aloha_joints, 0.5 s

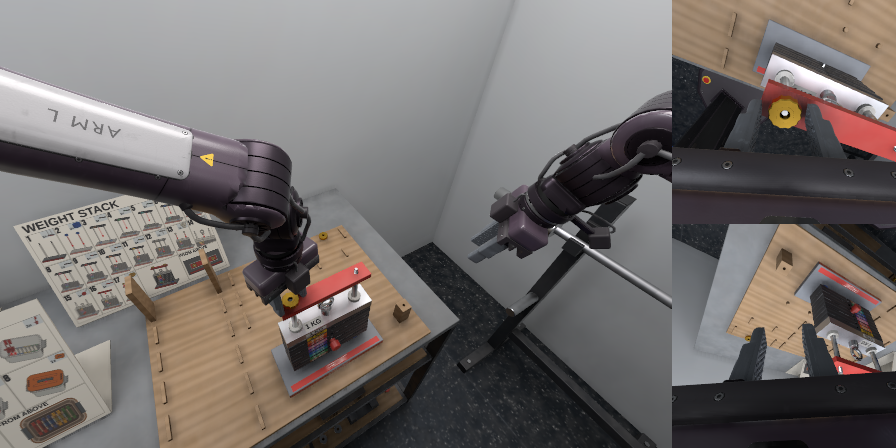R joints 87 78 -73 112 -82 13 66, 469 -294 355, 22 33 -92, -87 49 -3, 34. L joints 134 13 -131 114 -47 28 -131, 418 53 304, 0 0 -100, 68 -73 0, 42. Torso joints 835. Base. Camera 137 -8 760, 71 -5 -70, -7 -100 0
[2.337, 0.229, -2.286, 1.990, -0.824, 0.488, -2.289, 0.38, 1.523, 1.353, -1.266, 1.951, -1.425, 0.233, 1.158, 0.31, 0.835, 0.000, 0.000, 0.000]

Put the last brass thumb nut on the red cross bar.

[2.366, 0.348, -2.264, 2.016, -0.881, 0.513, -2.192, 0.38, 1.523, 1.350, -1.267, 1.951, -1.425, 0.231, 1.160, 0.31, 0.836, 0.000, 0.000, 0.000]
